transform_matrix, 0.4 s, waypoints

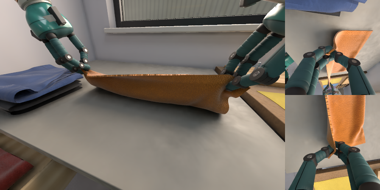R 406 -111 898, 18 24 -95, 98 -10 16, 0, tips 0 -5 145, 12 3 146, -12 4 148. L 430 273 897, 14 -34 -93, 99 -5 16, 0, tips 0 2 144, 12 -8 148, -12 3 144. Base. Head 14 32. Camera 188 22 978, 83 21 -52, 25 -97 0
right matrix: 0.052 0.982 0.181 0.406 0.966 -0.095 0.241 -0.111 0.254 0.162 -0.953 0.898; gripper: 0.000; thumb: 0.000 -0.005 0.145; index: 0.012 0.003 0.146; middle: -0.012 0.004 0.148
left matrix: 0.104 0.985 0.137 0.430 0.938 -0.051 -0.344 0.273 -0.331 0.164 -0.929 0.897; gripper: 0.000; thumb: 0.000 0.002 0.144; index: 0.012 -0.008 0.148; middle: -0.012 0.003 0.144
base: 0.000 0.000 0.000
head: 0.250 0.550

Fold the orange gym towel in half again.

right matrix: 0.071 0.997 0.013 0.441 0.965 -0.072 0.251 -0.112 0.251 -0.006 -0.968 0.901; thumb: 0.000 0.025 0.125; index: 0.012 -0.020 0.132; middle: -0.012 -0.024 0.131
left matrix: 0.067 0.998 -0.014 0.468 0.942 -0.068 -0.329 0.271 -0.329 0.009 -0.944 0.898; thumb: 0.000 -0.026 0.124; index: 0.012 0.020 0.132; middle: -0.012 0.021 0.133
head: 0.252 0.549
